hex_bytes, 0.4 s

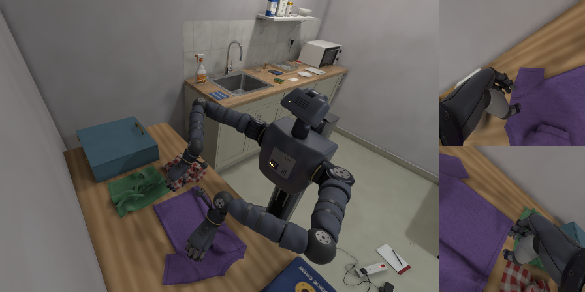R -129 797 667, 1 100 0, -79 1 -61, 32, tips 15 23 124, 21 70 125, 4 70 125, -12 70 122, -27 73 109. L -13 787 373, 0 100 0, 66 0 75, 32, tips 15 -24 124, 21 -70 125, 4 -70 126, -13 -71 122, -28 -73 109. Base. Camera 1690, 5 62 78, 100 -9 0

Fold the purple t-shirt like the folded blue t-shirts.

7DC9B78347E58047AAC5380C8857E58077AF7F88007F48018007F28008057F07F789A61784980280184EC227FE7937F37FF82880080082C7F78038197F97FF81A800800800800
